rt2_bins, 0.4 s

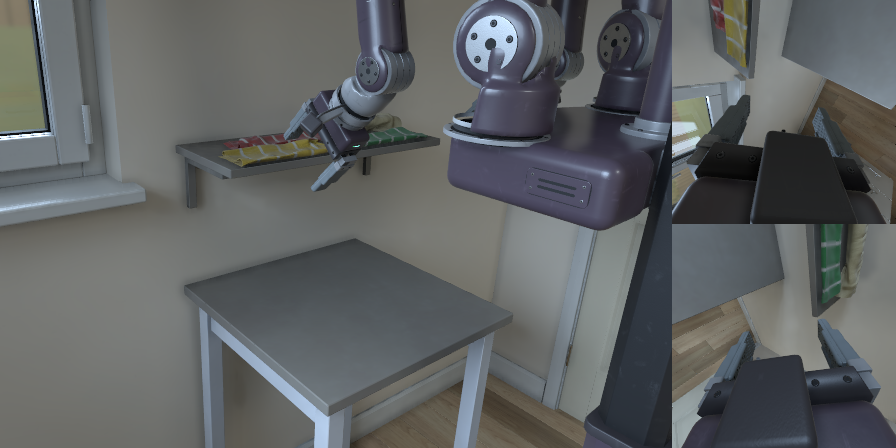R 384 -266 1178, 70 -4 -71, 71 -4 70, 92. L 383 230 1178, 70 3 -71, -71 -4 -70, 92. Base. Camera -332 803 1407, 70 -63 -35, -66 -75 5

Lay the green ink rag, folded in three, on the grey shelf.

1 128 128 128 128 128 128 7 128 128 128 128 128 128 7 128 128 128
